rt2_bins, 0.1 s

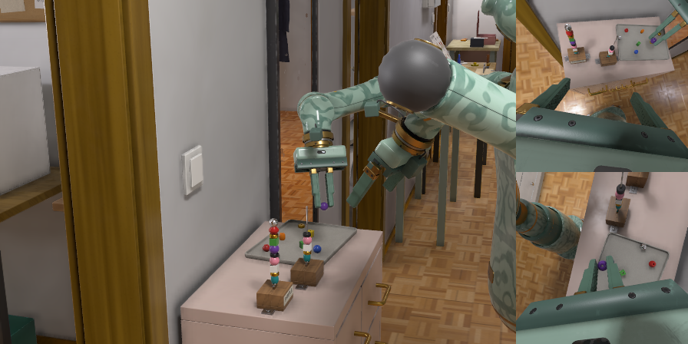R 483 -210 122, -13 45 -89, 96 27 0, 17. L 375 40 223, 48 -30 -83, -53 -85 0, 110. Camera 362 1358 617, 16 -95 -26, -99 -16 -2

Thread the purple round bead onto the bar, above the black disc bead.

0 130 142 140 128 128 115 226 128 128 128 128 128 128 0
